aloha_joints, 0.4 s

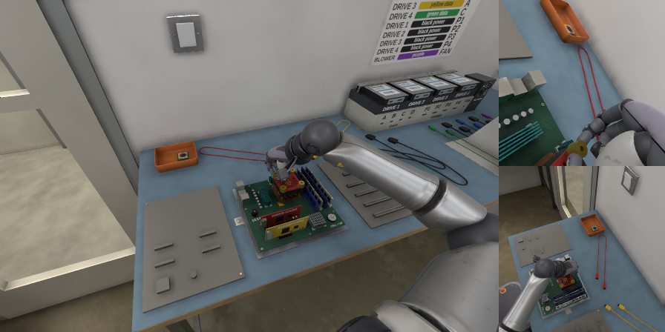R joints 160 92 34 118 79 70 -155, 453 -315 57, 0 0 -100, 100 6 0, 4, tips 14 26 90, 15 49 91, 6 37 61, -8 34 54. Torso joints 651. Base. Head -30 42. Camera 123 -44 475, 64 -37 -67, -50 -87 0
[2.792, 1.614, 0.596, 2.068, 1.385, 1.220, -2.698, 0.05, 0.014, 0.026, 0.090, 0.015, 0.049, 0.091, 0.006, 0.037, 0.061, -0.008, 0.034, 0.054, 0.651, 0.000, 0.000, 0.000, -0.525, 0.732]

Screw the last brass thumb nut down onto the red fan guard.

[2.641, 1.422, 0.674, 2.160, 1.157, 1.431, -1.875, 0.00, 0.015, 0.030, 0.089, 0.016, 0.045, 0.090, 0.006, 0.037, 0.057, -0.008, 0.034, 0.051, 0.652, 0.000, 0.000, 0.000, -0.527, 0.732]
